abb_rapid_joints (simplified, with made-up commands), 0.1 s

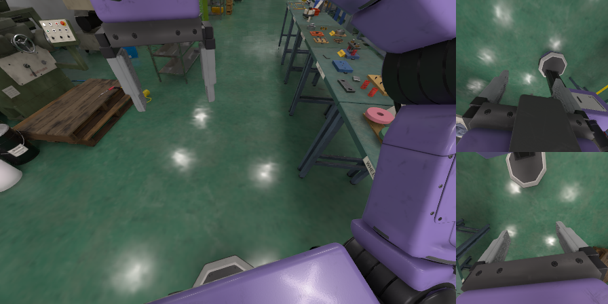R joints 147 12 83 74 90 140 -166, 361 3 454, 0 0 -100, 0 100 0, 94. L joints 167 7 -33 50 68 -155 33, 400 454 525, 0 0 -100, 0 -100 0, 94. Torso joints 734. Base. Head -14 50. Camera 126 -19 585, 62 -16 -77, -25 -97 0
T_ROB_R: MoveAbsJ [147.2,11.9,83.2,74.1,89.5,140.5,-165.8], v10, fine, tool0;
T_ROB_R: g_MoveTo 94.0;
T_ROB_L: MoveAbsJ [167.5,6.8,-33.2,50.1,67.9,-155.5,33.3], v10, fine, tool0;
T_ROB_L: g_MoveTo 94.0;
Set_torso [733.9];
Set_base [0.0,0.0,0.0];
Set_head [-14.4,50.3];

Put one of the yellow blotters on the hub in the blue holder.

T_ROB_R: MoveAbsJ [147.3,12.0,83.4,74.4,89.6,140.5,-165.6], v80, fine, tool0;
T_ROB_L: MoveAbsJ [167.9,6.7,-33.3,50.6,67.6,-155.2,33.0], v150, fine, tool0;
Set_base [13.1,-0.1,-0.6];
